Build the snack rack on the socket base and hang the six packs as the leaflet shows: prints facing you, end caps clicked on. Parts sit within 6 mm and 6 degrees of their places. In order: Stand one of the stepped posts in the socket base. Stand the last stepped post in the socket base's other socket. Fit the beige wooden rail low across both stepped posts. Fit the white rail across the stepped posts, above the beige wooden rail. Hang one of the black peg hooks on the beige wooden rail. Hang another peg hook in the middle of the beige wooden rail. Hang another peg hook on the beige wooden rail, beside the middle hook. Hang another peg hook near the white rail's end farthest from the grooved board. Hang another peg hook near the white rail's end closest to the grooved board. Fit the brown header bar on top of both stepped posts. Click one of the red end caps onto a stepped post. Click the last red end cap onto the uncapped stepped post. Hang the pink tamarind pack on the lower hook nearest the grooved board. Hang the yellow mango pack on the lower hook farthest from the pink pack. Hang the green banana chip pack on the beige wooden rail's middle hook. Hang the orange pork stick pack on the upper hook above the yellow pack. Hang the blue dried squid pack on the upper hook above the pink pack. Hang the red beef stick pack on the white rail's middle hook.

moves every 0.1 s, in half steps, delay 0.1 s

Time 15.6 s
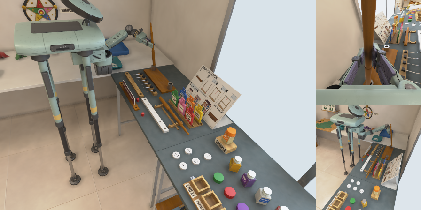C539 R506675674583525449444524421019e388703663

R497506497e493496498
R496504495
hold
R500504500497500503500
R508504510492500507500
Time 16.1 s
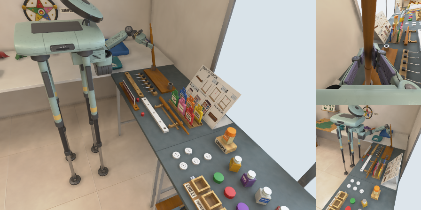C539 R505676673583524449444525421019e387704662

R517500522486500509500
R522502530483500511500
R523504534483500511500
R523510532483500513500
R521516528486498509500
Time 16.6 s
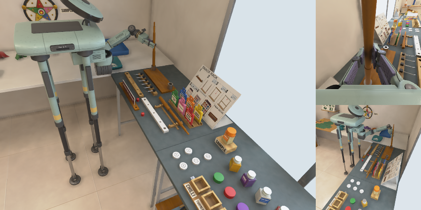C539 R510678680580525445442508419019e393700665

R517522522489498506500
R509524514495500504500
R505524507
R503524501
R500522500
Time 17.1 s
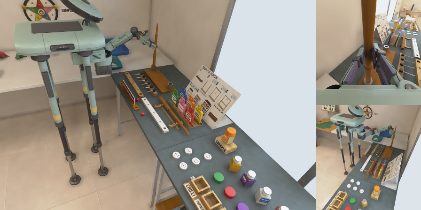C539 R513684684579526444442500419019e398700667

R500518500
hold
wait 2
R501502502
R501500502500500500520
hold
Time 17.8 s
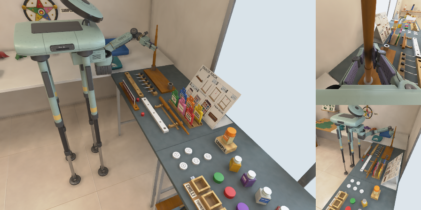C539 R513686684579525444442500419019e398702666

R500498500
hold
hold
hold
hold
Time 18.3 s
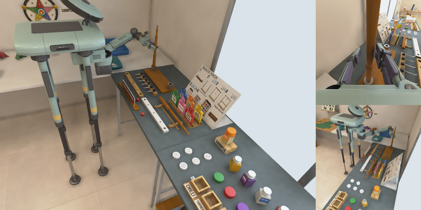C539 R513685684579525444442500418040e398702666

hold
hold
hold
hold
hold
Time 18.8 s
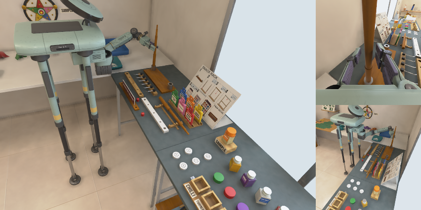C539 R513685684579525444442500418040e398702666

hold
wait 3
R488496509
R477492517
R465488526
R460488525
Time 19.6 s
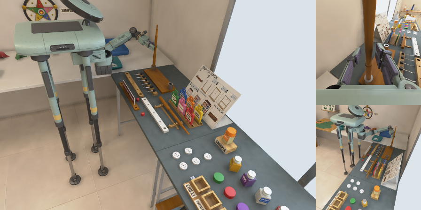C539 R510684686579525444442500418040e397701666

R461490515
R467494497501502504500
R465500470504506511500e467478493
R466504442508510521500e462472491
R473506416510514526500e464470490
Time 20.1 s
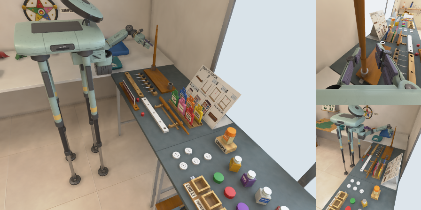C539 R500683685576531443440498420040e391699665

R487508400512516526500e476464494
R499512394512516526500e484460497
R507510393513514523500e496460500
R516510394512514521500e508460505
R522508392513516519500e518454508
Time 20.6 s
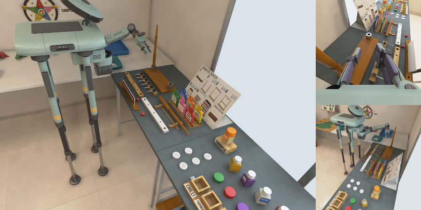C539 R498685658559553439432493427040e385690664

R526514397515514518500e527456509
R529512395517514517500e536448510
R532512396516514515500e547444510
R535512399516512515500e557438509
R536512401518512513500e564438506
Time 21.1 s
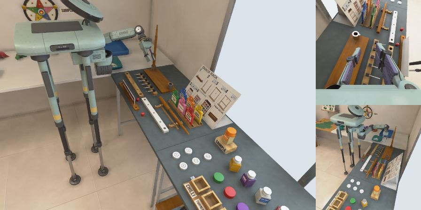C539 R506688630541570441424491435040e393676666

R536512401519512512500
R538514403519510512500
R540514402520510514500
R541514404521510511500e606442486
R542516401523510511500e624472488
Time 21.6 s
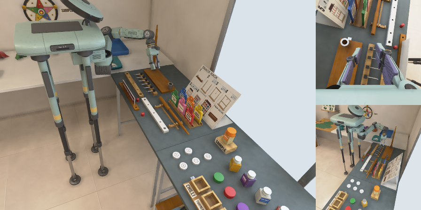C539 R516692604526584452419492442040e414658666

R541516404523508511500e633486480
R544516405523508511500e643496471
R543518403524508512500e649502458
R544520405524508512500e646506444
R544520405525508510500e641502426
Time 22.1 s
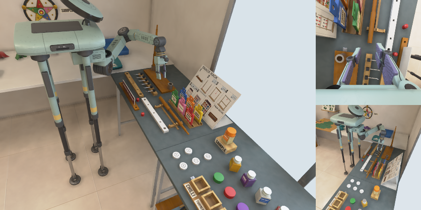C539 R527697578512595470415495448040e450654659

R543522403527508509500e636506411
R542524406527508509500e621500400
R541526404528506511500e606484384
R542526406528506511500
R540528406525506510500
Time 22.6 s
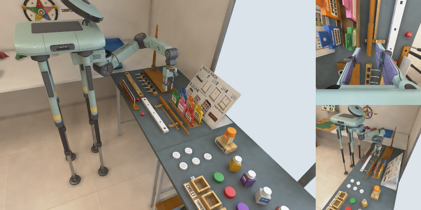C539 R538703553501600494412498453040e484653633

R541532408525506510500
R539536411527506509500
R537542410527506509500
R533548411522504509500e539526351
R528554426515504505500e521530385
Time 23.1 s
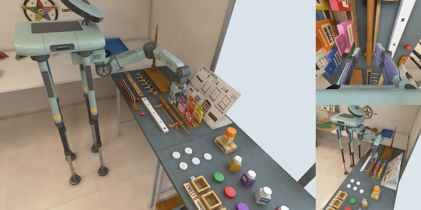C539 R548713528490598519410499457040e503655596

R518554446
R510548471
R505536490
R502522499
hold
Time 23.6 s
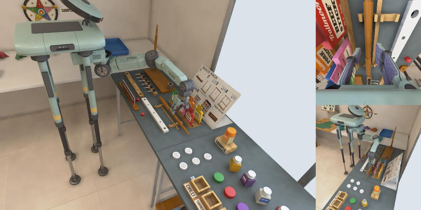C539 R552725518489597523409500458040e506662578

hold
hold
hold
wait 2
R499514503
R496530506
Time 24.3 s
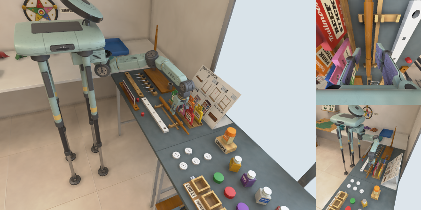C539 R552725518489597523409500458040e507662578

R495538508501498502500
R495538510
R497536510
R498530507
R498524505
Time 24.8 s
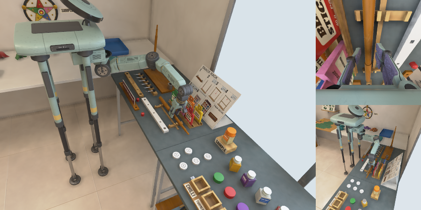C539 R551735520489597523410499457040e508666581

R497520503
R497512503
hold
hold
hold
R502500499500500500460
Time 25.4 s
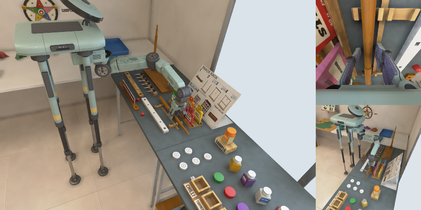C539 R550738521489597523410499457040e508668582

hold
R500500500
hold
hold
hold
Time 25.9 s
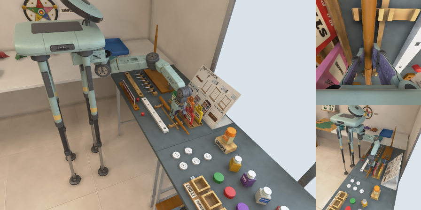C539 R550738521489597523410499457020e508668582

hold
hold
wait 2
R500486500
R500472500
R500462500
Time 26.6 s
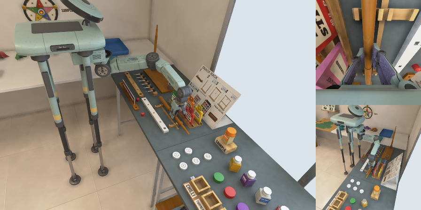C539 R550736521489597523410499457020e508668582

R501460502501498497500
R502458506498494490500
R502450512497490480500
R503438525497486474500
R505428537495484470500e475450565
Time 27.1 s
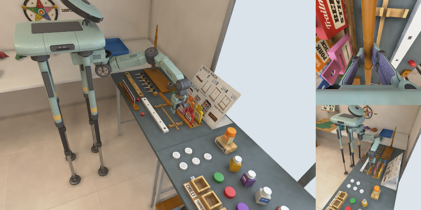C539 R551726522495598521412506454020e506660586

R506422545494484468500e475464576
R505422549494484468500e475482577
R505424554494482468500e471482572
R504428556494482468500e471490572
R503430559493482469500e470492569
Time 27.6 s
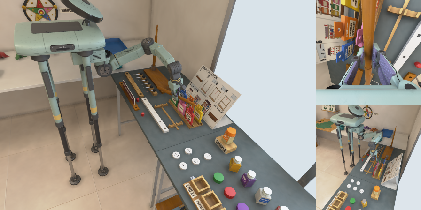C539 R552704536525595517427530439020e499651605

R504432563493482469500e472504568
R504438563494482468500e468500563
R504440563494482468500
R502444563493482469500
R502446563493482469500
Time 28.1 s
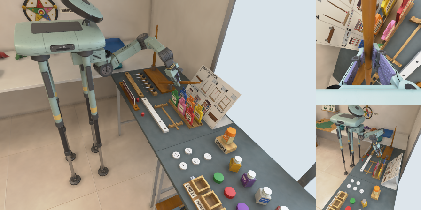C539 R553687552550585516449544426020e490650623

R503452565493482469500e465512556
R500456564493482469500e473528553
R501462566491480469500e466520551
R501464566493480469500e458508548
R500468564493480469500
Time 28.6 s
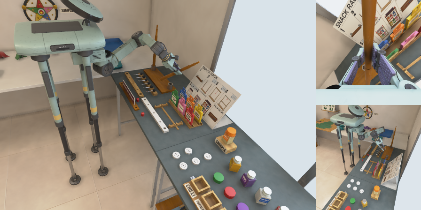C539 R553675569570569520476548415020e479652638

R500474562490480467500
R499480560491478469500
R498486558491478469500
R499492554491478471500
R499498549491478471500
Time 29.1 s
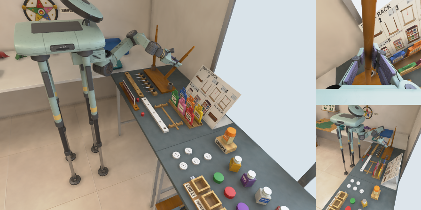C539 R553669586582549529507542410020e468654649

R499504543490478472500e482508515
R499510537490478472500e486502509
R498512529492480473500e497504503
R499512520494482477500e509506497
R500510511494486483500
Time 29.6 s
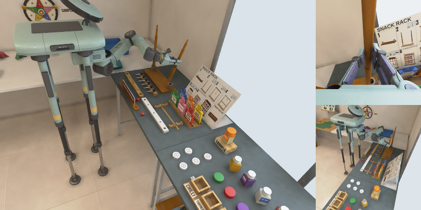C539 R553671595586532541531530410020e464657653

R501506504496490489500
R500502500
hold
hold
hold
hold
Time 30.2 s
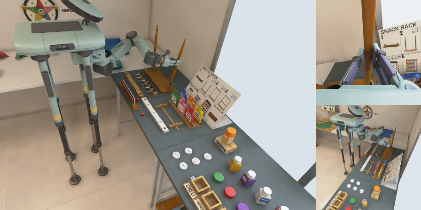C539 R553672596585525546541524412020e466658652

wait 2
R499510503499500498500
R499520503
R501522502
R502514499
R500508496
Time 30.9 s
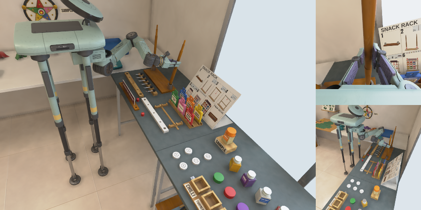C539 R553676597585525546541524412020e467659652

R500506496498500501500
R502506495
R502504499496500500500
R494500513492500495500
R488500526485500493500
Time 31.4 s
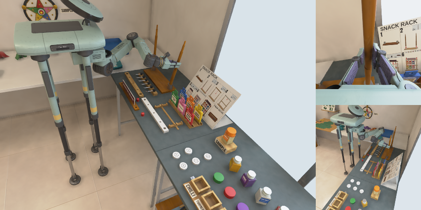C539 R553677596585525546541522412020e468660652

R485502535481500490500
R483506536481500490500
R483510536482500492500
R484514532485500493500
R490522525489498493500
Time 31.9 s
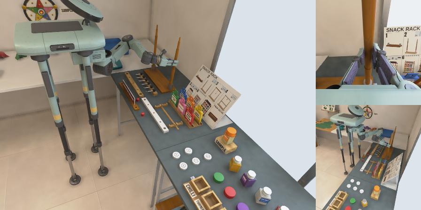C539 R549678605587526541542504409020e457669660

R493526515492498496500
R498526507
R499524503
R500520500
R500516500
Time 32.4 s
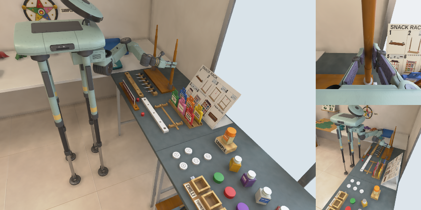C539 R548685608588526541542499409020e453676663

R500510500
hold
hold
R500504500e499492498
R500500500500498500520
hold
